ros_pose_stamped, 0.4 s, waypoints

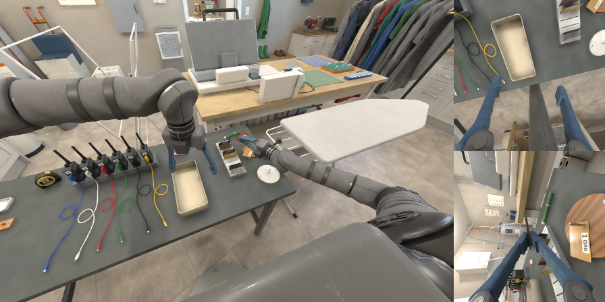R 628 -301 100, 92 35 -19, -6 -34 -94, 0. L 415 -22 232, 0 0 -100, -39 -92 0, 124. Camera 96 -27 628, 65 -23 -72, -33 -94 0
right_pose: {position: {x: 0.6280, y: -0.3013, z: 0.1000}, orientation: {x: -0.694, y: 0.338, z: -0.436, w: 0.463}}
right_gripper: {position: 0.0000}
left_pose: {position: {x: 0.4153, y: -0.0224, z: 0.2324}, orientation: {x: 0.980, y: -0.197, z: 0.000, w: 0.001}}
left_gripper: {position: 0.1240}

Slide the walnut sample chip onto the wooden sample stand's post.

right_pose: {position: {x: 0.6136, y: -0.3141, z: 0.0855}, orientation: {x: -0.570, y: 0.510, z: -0.440, w: 0.471}}
left_pose: {position: {x: 0.4153, y: -0.0223, z: 0.2324}, orientation: {x: 0.980, y: -0.197, z: 0.000, w: 0.000}}
